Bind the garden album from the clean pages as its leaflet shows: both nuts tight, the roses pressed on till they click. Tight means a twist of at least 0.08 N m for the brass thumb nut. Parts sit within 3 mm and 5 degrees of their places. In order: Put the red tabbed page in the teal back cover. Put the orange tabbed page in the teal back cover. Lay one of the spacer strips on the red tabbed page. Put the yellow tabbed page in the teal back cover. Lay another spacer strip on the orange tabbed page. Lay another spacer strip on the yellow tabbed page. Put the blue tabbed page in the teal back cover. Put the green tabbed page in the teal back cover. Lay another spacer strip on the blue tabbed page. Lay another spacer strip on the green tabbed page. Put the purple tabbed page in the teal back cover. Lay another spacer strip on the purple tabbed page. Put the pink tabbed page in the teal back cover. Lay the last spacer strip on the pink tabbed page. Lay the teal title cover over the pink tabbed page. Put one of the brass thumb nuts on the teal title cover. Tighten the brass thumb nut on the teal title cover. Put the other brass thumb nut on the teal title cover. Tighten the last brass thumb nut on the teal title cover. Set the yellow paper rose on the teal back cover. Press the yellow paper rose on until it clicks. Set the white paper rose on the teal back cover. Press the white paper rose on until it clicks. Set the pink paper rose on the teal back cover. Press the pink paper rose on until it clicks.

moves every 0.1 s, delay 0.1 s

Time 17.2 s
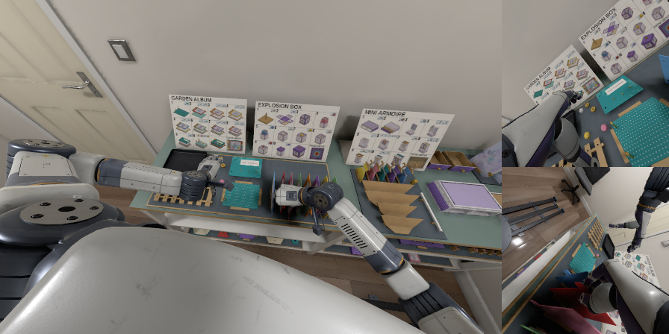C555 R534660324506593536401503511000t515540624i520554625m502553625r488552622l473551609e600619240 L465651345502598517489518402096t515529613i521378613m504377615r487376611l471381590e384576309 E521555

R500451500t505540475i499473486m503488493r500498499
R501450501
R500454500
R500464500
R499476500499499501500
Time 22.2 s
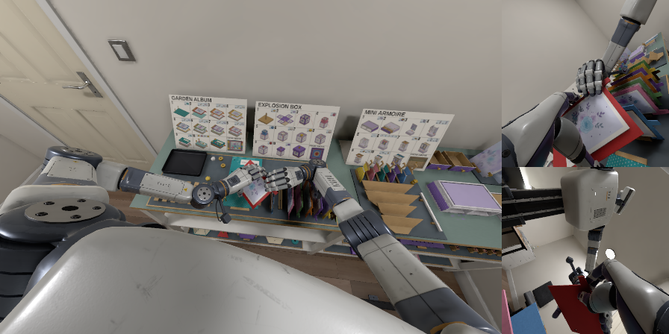C555 R517642329407536489475419447000t516542624i521556626m505553625r488548621l473551609e572609279 L503650337545582536430557457096t515519618i520385618m504387621r487388619l472392600e391585311 E521555

Ri498471484m501486491r500498499 Li501507503
Rt499529485i499478489m500489494r500499500
Rt499511496i500492497m502496498
R498499500t500499500i500501500m503501501r500502500l500501500
R499499499t500497500i500503500m501503500r500504500l500504500
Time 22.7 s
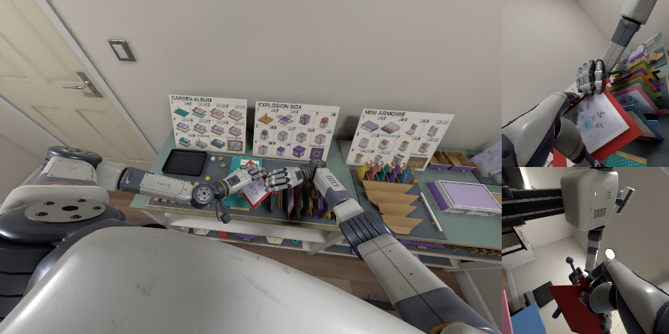C555 R517642329407536489475419447000t516541624i521556626m503553625r488548622l473551609e572609279 L503650337545582535430557457096t515519619i520385619m504388621r487388619l472393600e391585311 E521555

R499499499t499496500i499505500m500505500r500506500l499505500
R499499499t498490500i499508499m501512500r500514501l500512500
R501498500t498489500i500506499m500509500r500511500l500509500 L499501500t499498501r500503501
R512495501t498490500i501502500m500505500r500509500l500507500 L494505499
R524491502500501499500t499498500l500505500 L490510498499499500500
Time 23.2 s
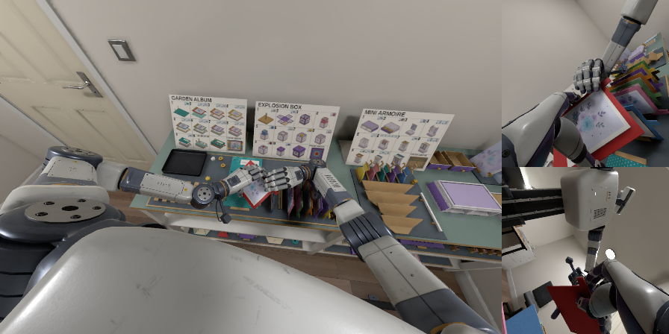C555 R517641328407536489475419447019t516531624i520565625m504564625r488561622l473562609e573610278 L503650336545582535430557457096t516519619i521385619m504388621r488389619l472393600e391585311 E521555

R531491501500506492500 L489514499496495502500
R531493498500511486500 L490517502493490503500
R530496495500515481500 L492519506490485505500e508506505
R528499492500517479500t500501500 L492520510488480506500e513508509
R526502491501518477500 L493520514486477507500
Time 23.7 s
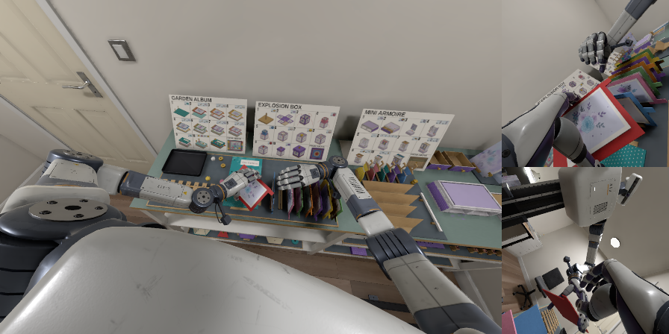C555 R531638329415552501454426451021t515529624i521564626m504564625r488564622l472566609e590613266 L497658337537587533434549443096t516520619i521386619m504388621r488389619l472393600e391587311 E521555

R523504491501519476500 L493521515485476507500
R522505492501519476500e538490462 L495520515485476507500
R521505492500519477500e534486466 L495520515484476508500
R521505492500519477500 L495520515485478507500
R521506492501519477500 L495520515486480506500
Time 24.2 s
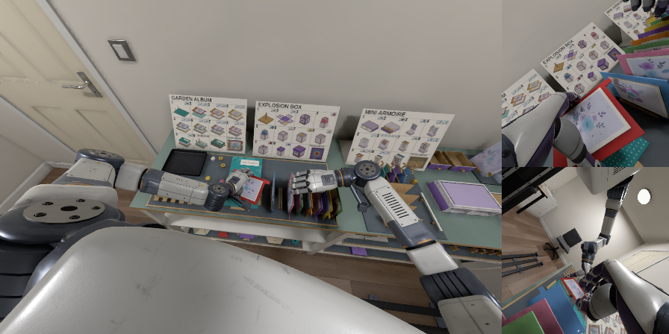C555 R545641325448582525415455473020t515529624i521564626m504564625r488564622l472567609e610609246 L493669344514597519461523411096t516520619i521386619m504388621r488389619l472393600e401592316 E521555

R522506492501519477500 L495518513489483505500
R524506492501518477500 L495515511492487504500
R523507493500516479500 L496510507495492503500
R521506494500513484500 L498504504e506499504
R514504496500508490500
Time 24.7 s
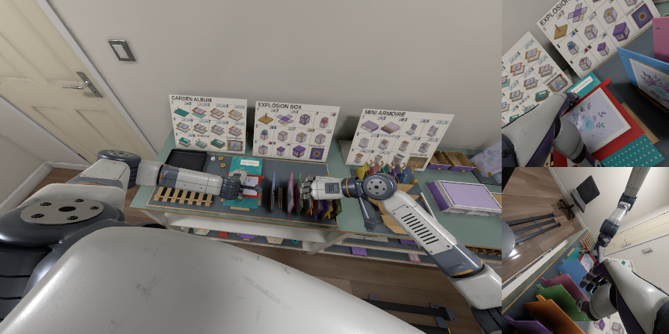C555 R558645322495593535400494503020t515529624i521564626m504564625r488565622l472567609e622601235 L490677350504600503486503401096t516520619i521386619m504388621r488389619l472393600e409596319 E521555

R507503498500504495500
R501501499
hold
R500500500
R500503500t501504499i500497499m500499500r500497500l500497500 L500501497
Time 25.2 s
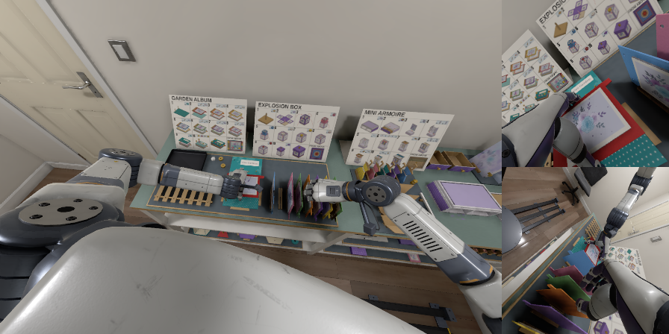C555 R563646320507593535401503511020t515529624i521564626m504564625r488565622l472567609e623600233 L490678350503600503486503401096t516520619i521386619m504388621r488389619l472393600e409596320 E521555

R500507500t502517495i499490497m500496499 L499503491500501501500
R500512500t501507499i500496499m500498500r500498500 L497504487
R500516500t502518494i499490497m500495498 L497503486500501501500
R500517500t499497501i500501501m500499500 L497503490
R500515500t501509497i500495499m500496499 L499504495500500501500
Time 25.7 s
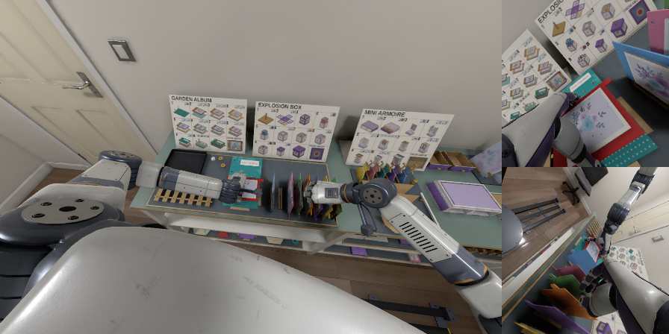C555 R563651321506593535401503511002t516542621i521556624m504561624r488562622l472564609e622601233 L489679346502600502485503401096t516520619i521386619m504388621r488389619l472393600e408597318 E521555

R500510500t499488504i501505502m500502502 L500505499
Rm500502501 L500506500
L500507500
Ri500502500 L500507500
L500506500
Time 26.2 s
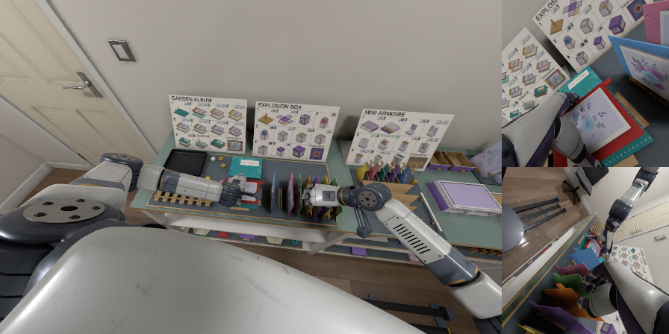C555 R563655321506593535401503511013t515533624i521560625m504561625r488562622l472564609e621602232 L489682344501600502485503401096t516520619i521386619m504388621r488389619l472393600e409598317 E521555

hold
hold
hold
L500507500t499498500i500504502m500499500
L500514500t499499500i500503502r500502501
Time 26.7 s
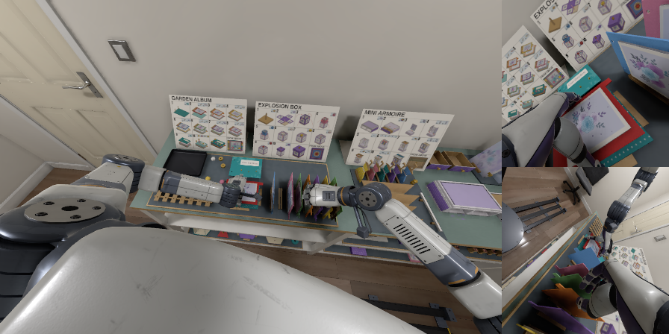C555 R563655321506593535401503511014t515532624i521561625m504561625r488562622l472564609e621602232 L489683344501600502485503401096t516520619i521386619m504388621r488389619l472393600e410599317 E521555

L500512499t499500500r500501501
Li500502501r500501500
L500500500t500499500i500501500r500501500
Lt500500499i500499499m500499499r500499499l500499499
Lt500502499i500497498m500497498r500497498l500497498
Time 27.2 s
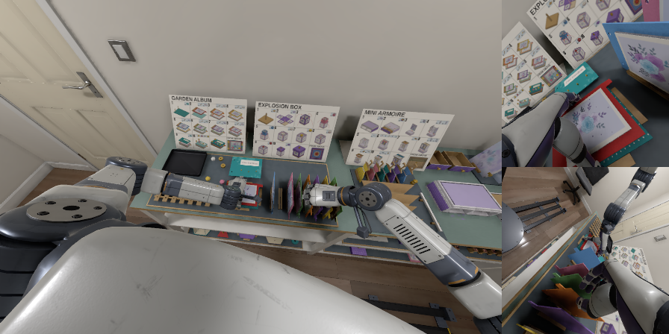C555 R563655321507593535401503511014t515532624i521561625m504561625r488562622l472564609e621602232 L489687344501600502485503401096t515521618i521385619m504387621r488389619l472393600e411601316 E521555

Lt505505497i500495496m500495496r500495497l500496497
Lt499506496i500495496m500493495r500490493l500490492
Lt498504497
Lm500496498
L500498500r500499499l499497497
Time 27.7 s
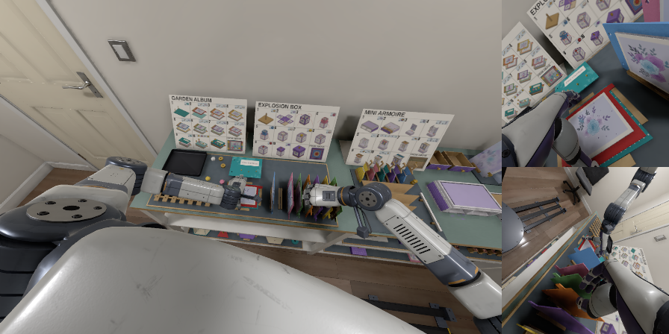C555 R563655321507593535401503511014t515532624i521561625m504561625r488562622l472564609e621602232 L489687344501600503485503401096t516526615i521379614m504380616r487379612l472385594e411601316 E521555

L500487500m500499500e497492505
L498474500e492486507
L488464500500499501500l500498498
L475461501500499502500
L458474502500498503500
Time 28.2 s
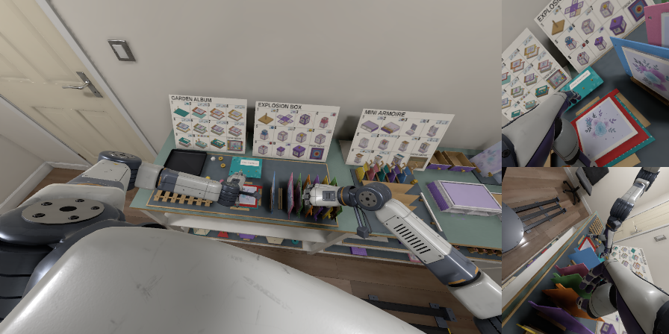C555 R562655320506593535401503511014t515532624i521561625m504561625r488562622l472564609e621602232 L487678344501600503486503401096t514527614i521378614m504378615r487378611l472383593e407596318 E521555

L445490501499498503500
L439500501499498503500e462469482
L438501503499498503500e466468482
L438504503499497503500e470470481
L439507503500497504500
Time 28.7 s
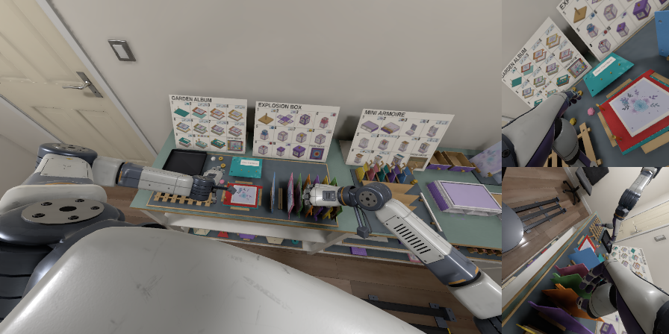C555 R563655321506593535401503511014t515532624i521561625m504561625r488562622l472564609e621602232 L460671345495600502489501401096t514527614i521378614m504378615r487378611l472382592e388581311 E521555

L439508504500497504500
L439509505499497504500
L439509506499497503500
L439509505500497503500
L439509504500497503500
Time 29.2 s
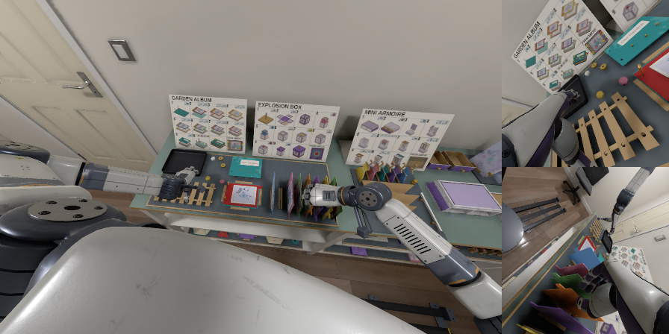C555 R563655321506593535401503511014t515532624i521561625m504561625r488562622l472564609e621602232 L428675347489599500494500400096t514527614i521378614m504378615r487378611l472382592e377568301 E521555

L440508505500498503500
L440508505500498503500
L442508504500498503500
L451507504500498502500
L465505503500499502500
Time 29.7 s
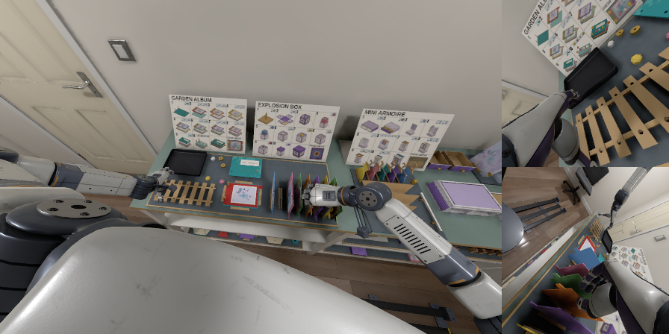C555 R563655321506593535401503511014t515532624i521561625m504561625r488562622l472564609e621602232 L397680350484599500498499400096t514527614i521378614m504378615r487378611l472382592e373561296 E521555

L481502502
L494501500
L499500500
hold
R500501500 L500501500t501499501r500502502l500501501
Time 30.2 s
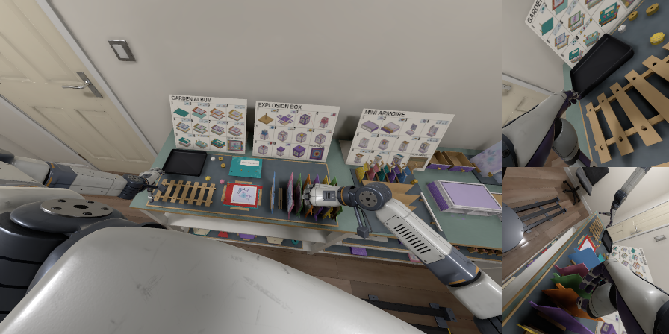C555 R563655321506593535401503511014t515532624i521561625m504561625r488562622l472564609e621602232 L387681350482598499499499400096t514527614i521378614m504378615r487378611l472382592e372560295 E521555

R500507500 L501506501t501497502i500501501
R501514500 L501511501t501499501
R501519500 L501514500t500498501
R500520500 L500514500i500501500m500501500
R500516500 L500512500t500501499i500501500m500499500
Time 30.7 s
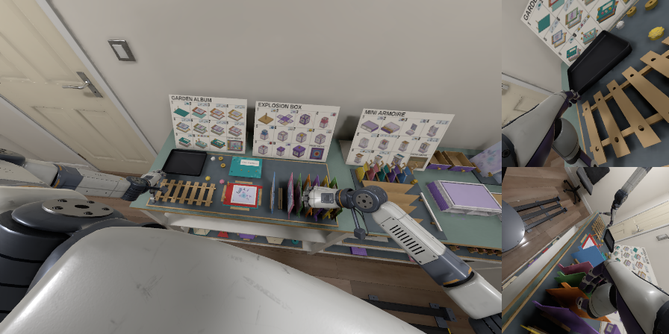C555 R563661321506593535401503511014t515532624i521561625m504561625r488562622l472564609e620604232 L387685350482598499499499400096t515525615i521379615m504378615r488380613l472383593e373563296 E521555

R500512500 L500509500t500499500i500502501m500501500
hold
Rt500506500i500496500m500497501r500495500l500495500 Lt500500501i500503503m500504504r500505503l500505504
Rm500497501 Lt500497503i500509507m500510508
R499502500t500506500i500495500m500496501r500495500l500494500 Li500504503m500510507r500505503l500505504
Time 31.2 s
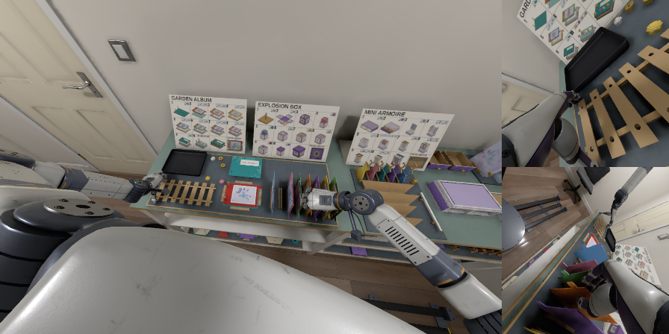C555 R563665321506593535401502511008t515535625i521559625m504557625r488559622l472561609e618605232 L387688351482598500499499400096t515524616i521382617m504381618r488383615l472388596e374567297 E521555

Rt500505500i500495500m500495500r500495500l500494500 Li500507503m500506503r500504503l500502502
Rt500500499i500495500m500501500r500495500l500495500 L500501499499499500500i500506503m500501500r500509505l499505503
Rt500500499i500495500m500501499r500495500 Lt500499499i500506503
Rt501512496i499496498m500496498r500495500l500496500 Lt500498500i500506503m500502501r500507503l500504503
Rt503530488i499489495m500492497r500497499 Lt500497501
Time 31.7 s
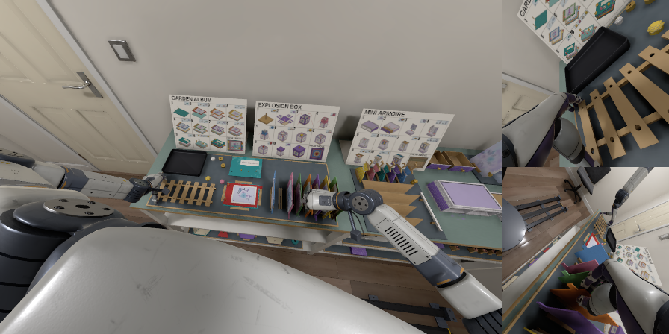C555 R563665321506593535401503511004t515536625i521553626m504555625r488552622l472553609e618605232 L387688351482598499500499400096t515523617i521388621m504387622r488393621l472396602e374566297 E521555

Rt506544476i498482490m501489495r501494497
Rt507545473i498478488m501488494r501492496
L500501500
L500498500
R500498501r502491496 L500494500
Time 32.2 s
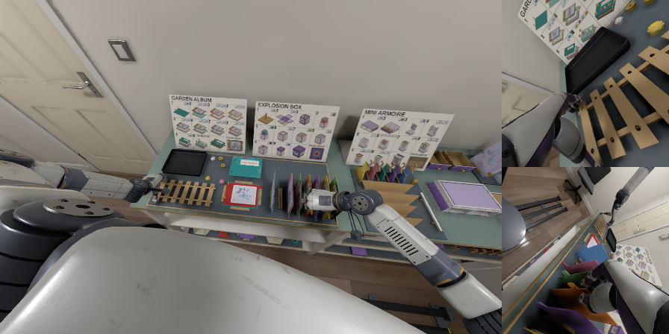C555 R563665321506593535401503511000t515540624i522553625m503553625r486553622l472551610e618605232 L387688351482598499500499400096t515522618i521388621m504388623r488395622l472397603e374566297 E521555

R500494501 L501484500
R500489500 L505475500
R500478499 L521473499t500498501i500505502m500502501r500497498
R500468499 L540477498t500498501i500499499r500494498l500495496
R500457500 L553486497t500497502i500497498m500501500
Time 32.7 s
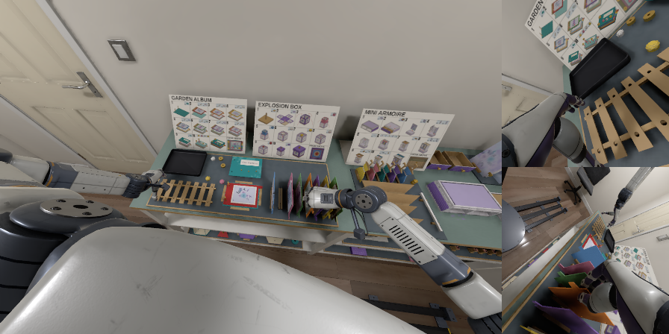C555 R563658321506593535401503511000t516541624i522555625m503553625r487549621l472551610e620604232 L393678350482598499500499400096t515520619i521394624m504390623r488394621l472397603e372560295 E521555

R500451500t505541474i498474486m502488493r501497499 L559495497t500496502i500496498e508514513
R501450501 L561501497t500498502l500498499
R500455501 L562501499t500499501l500500501
R500465501 L560501497l500500501
R500475500t504540475i499472485 L561500497
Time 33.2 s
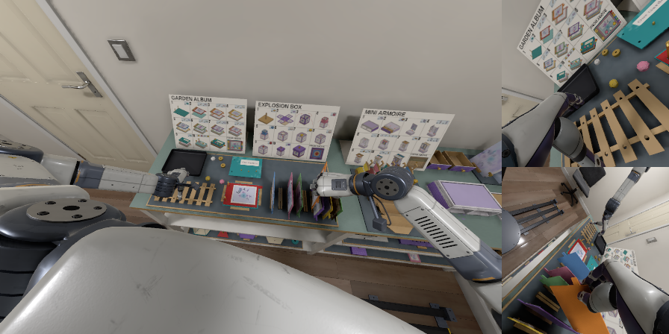C555 R563634321507593535401503511000t517542624i520557626m502553625r488547620l472551610e625596234 L424676349482598499500499400096t515517621i521390622m504390623r488390620l472392600e377567301 E521555

R500487499 L556500497
L533500498l500499499
Ll500499499
Rt503540475m502487493 L499500500
R499500500 Ll500499499
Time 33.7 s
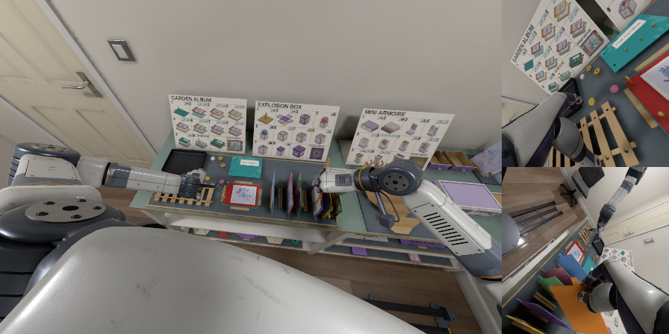C555 R563630320506593535401503511000t517542624i521556626m502553625r488547620l472551610e626594235 L441676348482598499500499400096t515516621i521390622m504390623r488390620l473394601e384578308 E521555

L500500500l500499499
Ll500499499
L499500500t500504498i500496498m500496498r500496497l500496497
Rt502540475r500499500 L487500501t500510494i500489492m500488492r500489493l498486489
L471500501t499511493r500489492
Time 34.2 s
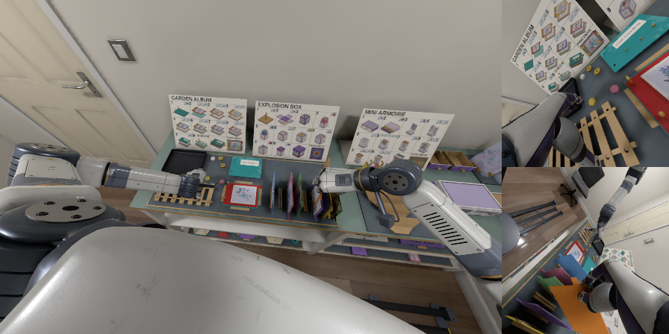C555 R563630321506593535401503511000t517542624i521556626m501552625r488547620l472551610e626594236 L441676348482598499500499400096t515518620i521388621m504388622r488387618l474395602e384578308 E521555

L452500502i500493495r500493495
L440500503t500503497l499494495
Rt501539476m504487493r500498499 L433500503t501501499
L433500503
L431501503
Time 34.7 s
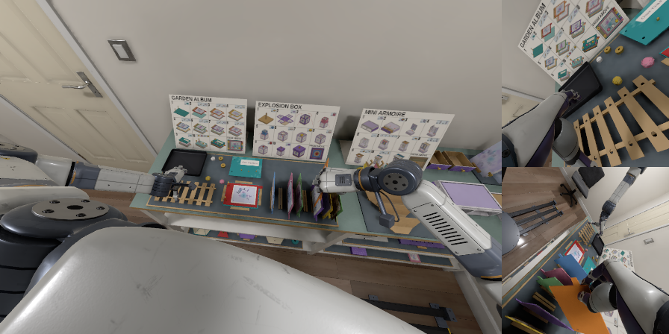C555 R563630321506593535401503511000t516542624i521556626m502553625r488548621l472551610e626594236 L414676349482598499500499400096t515527614i521379614m504378615r488378612l472382592e376566299 E521555

L434502504
L448509503
Ri498471484 L467516501
L484514500
hold
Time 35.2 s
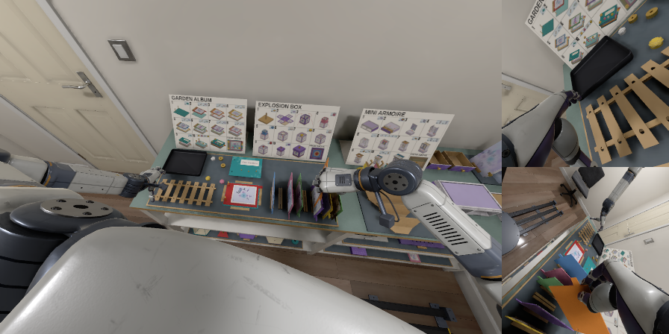C555 R563630321506593535401503511000t516542624i521556626m502553625r487548621l472551610e626594236 L388680350483598498500498400096t515528614i521379614m504378615r488378612l471382591e372559295 E521555

L500501500501501500500
L501500500
Rt500539476 L500500500500500500500
hold
hold
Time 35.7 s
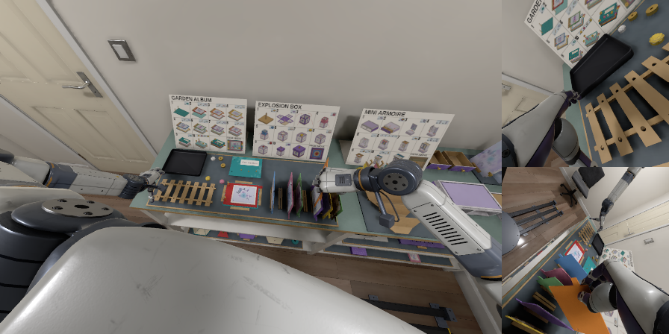C555 R563630321506593535401503511000t516542624i521556626m502553625r487548621l472551610e626594236 L387681350483598499499499400096t515528614i521379614m504378615r488378612l471382591e372560295 E521555

L500506500500498500500t500498501i500502501m500502501r500502501l500501501
L500512500500496500500t500497502m500501500
L501515500t500499501i500501500m500499500r500501501
Rt499539477m503486492 L500514500t500498501i500501501m500499500
L500511500
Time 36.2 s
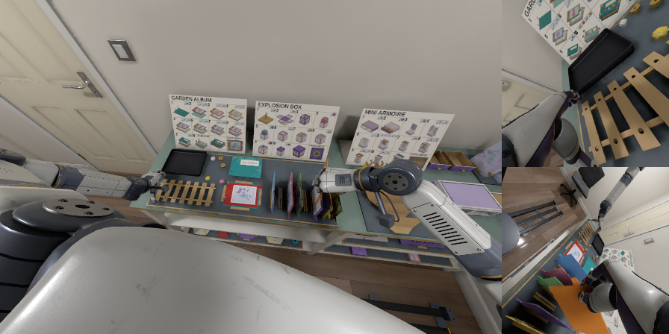C555 R563630321506593535401503511000t516542624i521556626m502553625r487548621l472551610e626594236 L387685350483598498503499400096t515526615i521380615m504378615r488379613l472383593e374564296 E521555

L500508500m500501501
Rt499539476m504485491r501499500 L500504500t500501500m500502502
L500502500500499500500m500502501
hold
Rm501487493r500498499
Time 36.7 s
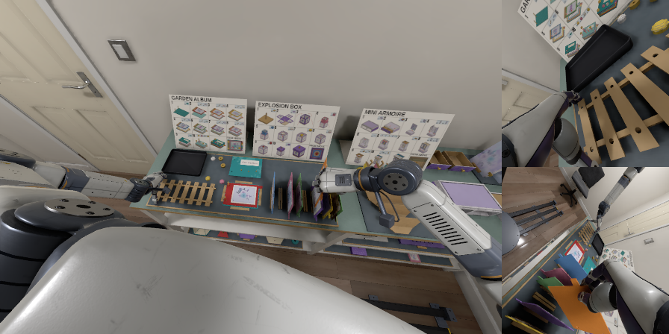C555 R563630321506593535401503511000t516541624i521556626m504553625r488548622l472551610e626594236 L387688350483598498504499400096t515526615i521381616m504380617r488379613l472383593e375567297 E521555

hold
Lt500496502i500505503m500504503r500505504l500505504
Rm503485491 Lt500495503
Li500505503m500505503r500505504l500505504
Li500504503m500505503r500506503l500503502
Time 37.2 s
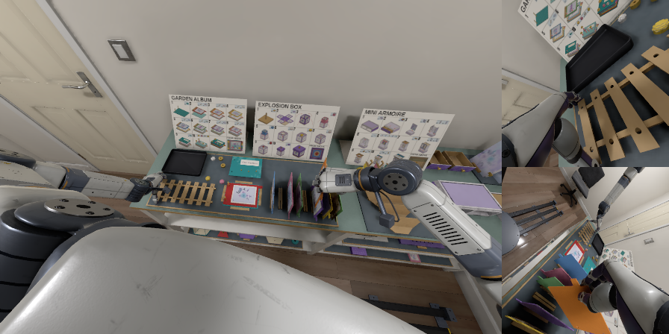C555 R563630321506593535401503511000t515541624i521556626m504553625r487549621l472551610e626594236 L387688350483598498504499400096t515522618i521385619m504384619r488384616l472390598e375567297 E521555

Rt499539476m500488493 Lt500501500i500504503m500504503
Lt500501499i500501500m500499500r500504502l499501500
Lt500498500m500499499
Lt500496501i500502500m500501500r500503502l499499499
Lt500495502i500502501m500502501r500503502l500499499
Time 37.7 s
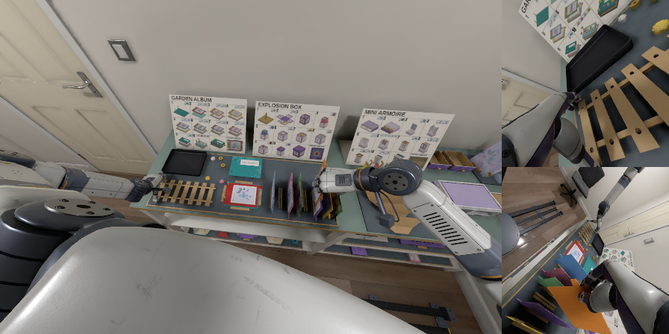C555 R563630321506593535401503511000t515541624i521556625m505554625r487549622l472551610e626594236 L387688351483598499504499400096t515522618i521386619m504385621r488390620l472396602e375567297 E521555

Li500503502m500503501
Lt500498501
hold
hold
hold
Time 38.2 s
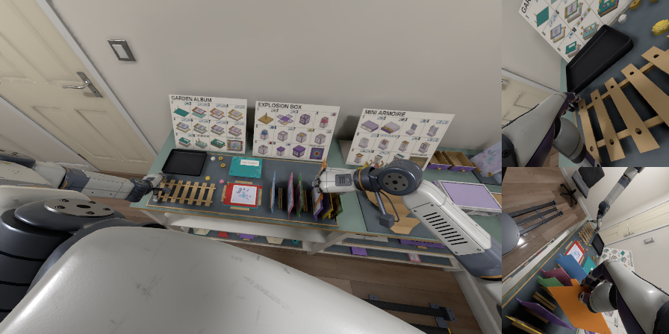C555 R563630321506593535401503511000t515541624i521556625m505554625r487549622l472551610e626594236 L387688351483598499504499400096t515519619i521385620m504386621r488392622l473398603e375567297 E521555

hold
hold
Rt499539477i498471484m500487493r501496498
hold
Rm502486492
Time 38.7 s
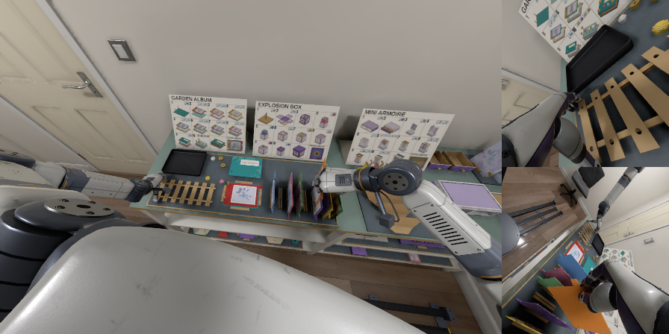C555 R563630321506593535401503511000t515541624i521556625m502553625r487549621l472551610e626594236 L387688351483598499504499400096t515519619i521385620m504386621r488392622l473398603e374567297 E521555

Rm504485491r501497499
hold
hold
hold
hold
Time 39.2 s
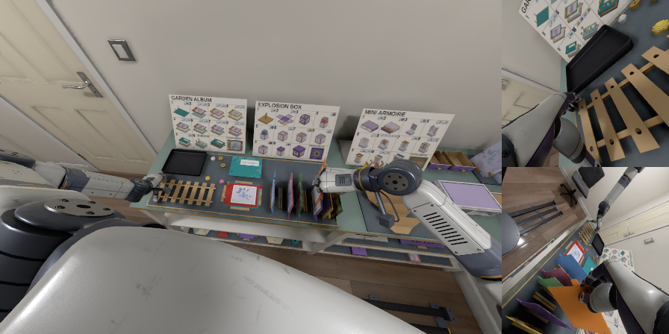C555 R563630321506593535401503511000t515541624i521555625m502553625r488549622l472551610e626594236 L387688351483598499504499400096t515519619i521385620m504386621r488392622l473398603e374567297 E521555

hold
hold
hold
hold
hold
